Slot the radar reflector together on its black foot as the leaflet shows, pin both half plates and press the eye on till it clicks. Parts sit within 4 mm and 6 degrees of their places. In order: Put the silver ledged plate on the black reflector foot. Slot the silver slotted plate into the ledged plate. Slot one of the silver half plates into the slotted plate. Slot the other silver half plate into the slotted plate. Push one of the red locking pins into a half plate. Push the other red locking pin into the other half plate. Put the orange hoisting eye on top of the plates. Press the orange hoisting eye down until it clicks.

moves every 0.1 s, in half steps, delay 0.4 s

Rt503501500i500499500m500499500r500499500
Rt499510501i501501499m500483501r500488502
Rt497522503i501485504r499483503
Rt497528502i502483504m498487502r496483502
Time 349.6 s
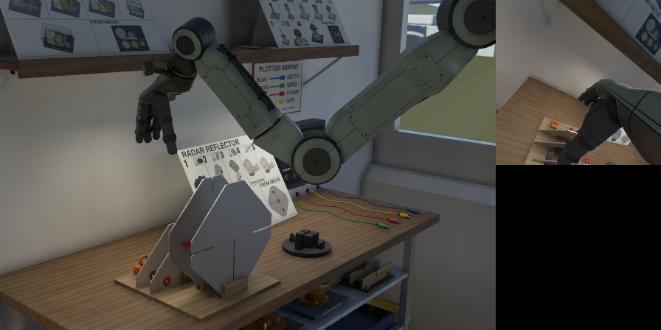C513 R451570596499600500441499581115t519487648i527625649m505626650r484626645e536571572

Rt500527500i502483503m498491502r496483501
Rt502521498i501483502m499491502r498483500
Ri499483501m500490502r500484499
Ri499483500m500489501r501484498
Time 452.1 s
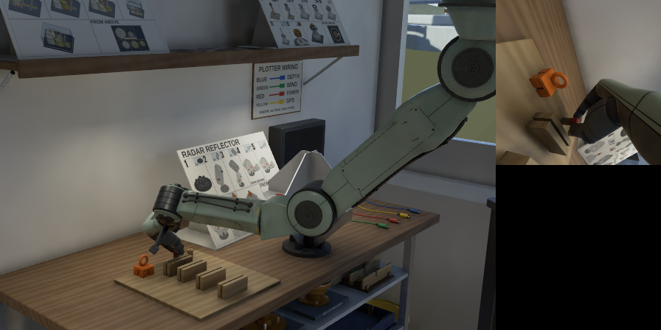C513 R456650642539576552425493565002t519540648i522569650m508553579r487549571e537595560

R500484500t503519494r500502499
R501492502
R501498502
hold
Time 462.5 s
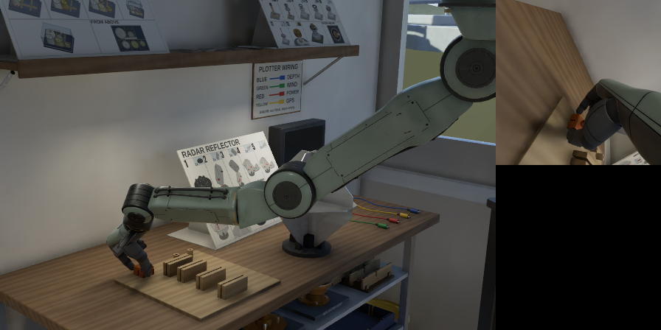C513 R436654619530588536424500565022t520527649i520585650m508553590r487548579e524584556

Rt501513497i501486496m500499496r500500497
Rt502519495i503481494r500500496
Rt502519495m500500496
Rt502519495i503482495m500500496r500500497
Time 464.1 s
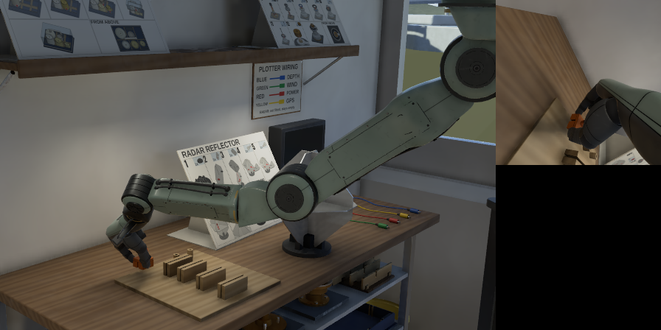C513 R436648619530588536424500565017t520531648i521580650m508553577r487550569e526586556

hold
R506482504
R515462508
R529446520500498500500
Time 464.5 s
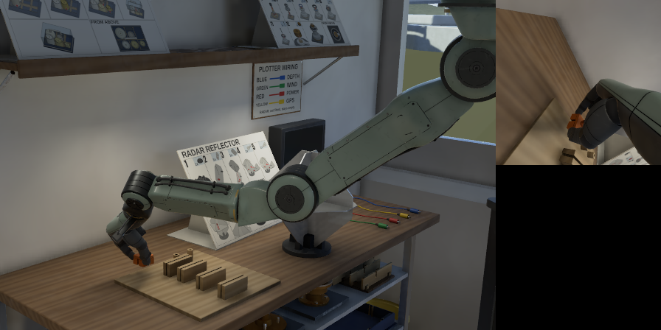C513 R436647619530588536424500565017t520531648i521580650m508554576r487552568e526586556

R544438528
R555430538
R563428541501498497500
R568430541501498497500
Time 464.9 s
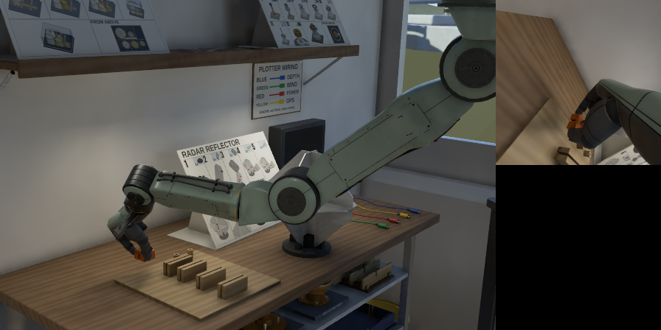C513 R438641620530588536423500564017t520531648i521580650m508554576r487552568e529589556

R569434543
R571436544499498498500
R576438544
R578442545501498497500
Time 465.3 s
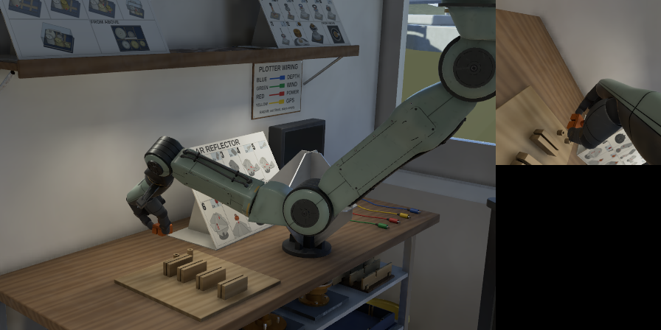C513 R450625629529588537422499563017t520531648i521580650m508554576r487552568e537596559

R580446544
R582448543
R582450543499500498500
R584452542
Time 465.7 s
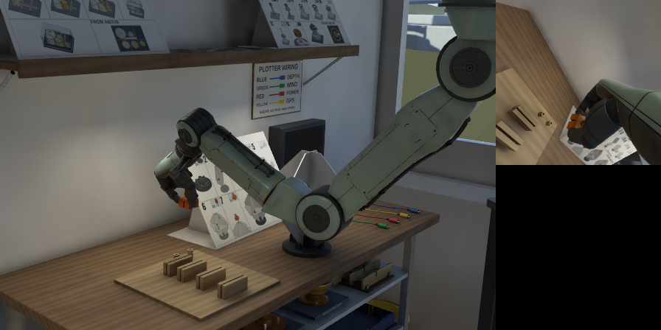C513 R464613637528588537421499562017t520531648i521580650m508554576r487552568e542598563

R586452542500498500500
R586452542
R587454543501500497500
R587454543501500497500
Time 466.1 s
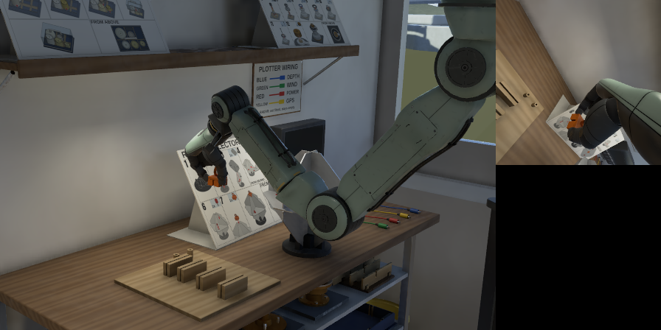C513 R482601646528588538420499560017t520531648i521580650m508554576r487552568e549600569

R584456542t503518495
R587458543500500500500
R589462544500498500500
R591474544
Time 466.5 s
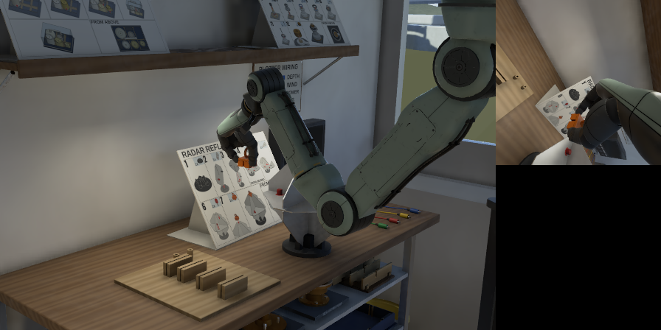C513 R501590656527588539419499559017t520531648i521580650m508554576r487552568e555600577

R588486543502500499500
R577500537502500499500
R562512528
R542516518
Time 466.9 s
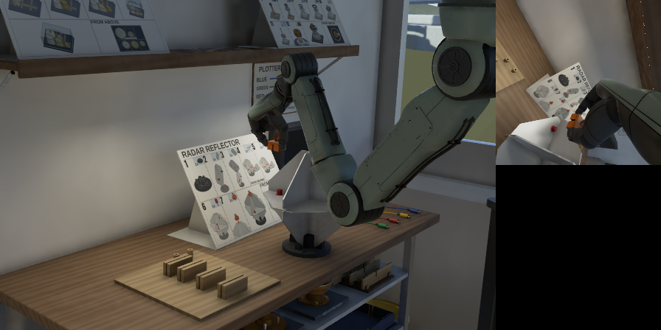C513 R521581665526588540419498558017t521531648i521580650m508554576r487552568e562598586

R525516510499500498500
R513512505
R508508503
R505504502
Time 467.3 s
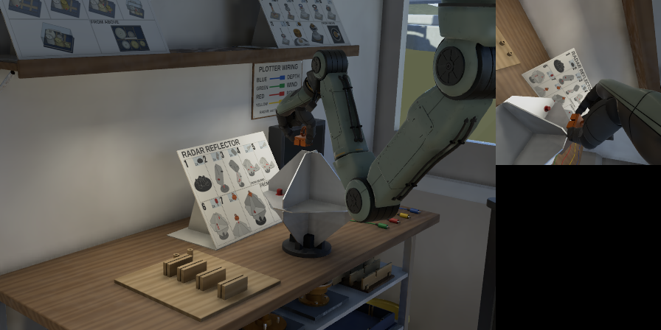C513 R538581674526587541418498558017t521531648i521580650m508554576r487552568e572598591

R503502501
hold
hold
R499500498502500499500
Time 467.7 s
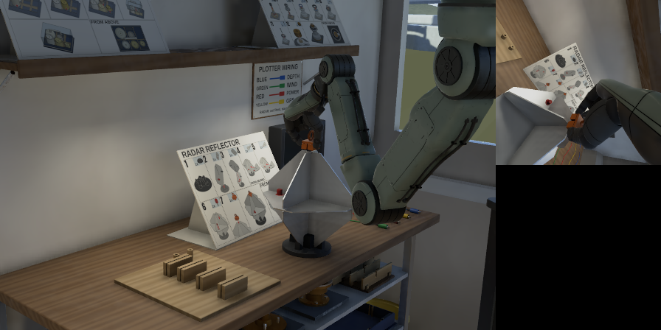C513 R542584675527587540418499557017t521531648i521580650m508554576r487552568e575599590

R501502497504500500500
R501506497
R501510497
R500512500
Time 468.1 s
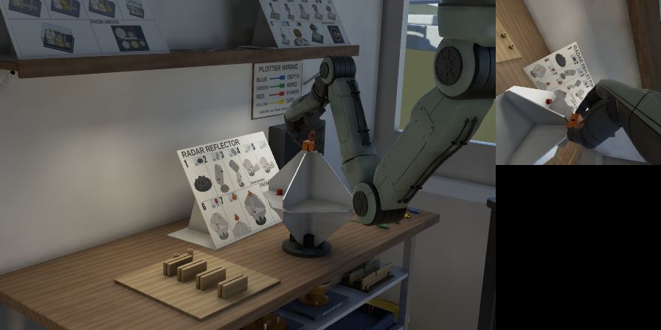C513 R543584676527587540418499558017t521531648i521580650m508554576r487552568e575600590

R500512500
R500508500
hold
hold
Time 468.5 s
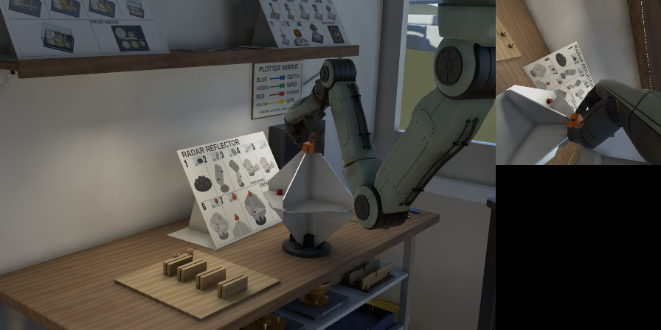C513 R543586675527587542418498558017t521531648i521580650m508554576r487552568e576601588

hold
R502508499
R502514499
R500510500
R500504500
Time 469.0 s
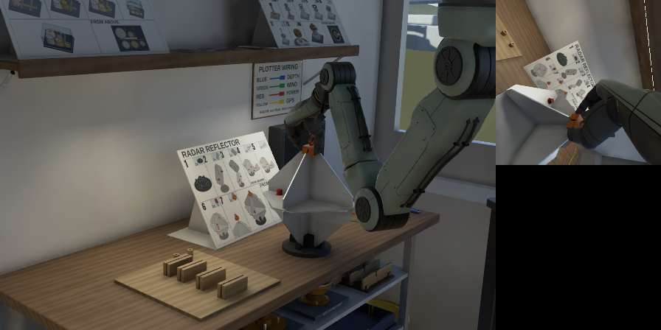C513 R543587675527587542418498558017t521531648i521580650m508554576r487552568e576602587

hold
Rt501518496
Rt501514497i502486497
Rt500505499i500495499
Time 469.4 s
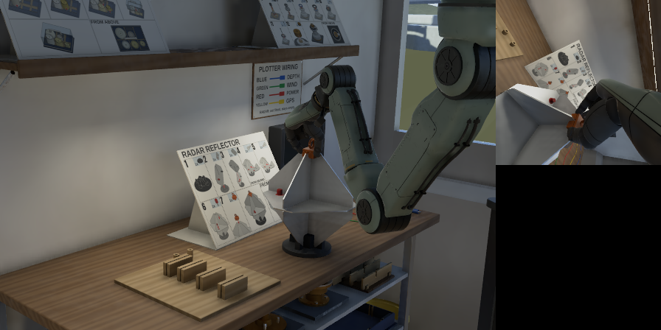C513 R543589675527587542418498557017t521531648i521580650m508554576r487552568e577603586

R500500500502500499500t500499500i500501500
hold
R500498500t500499500
R501486502i500501500
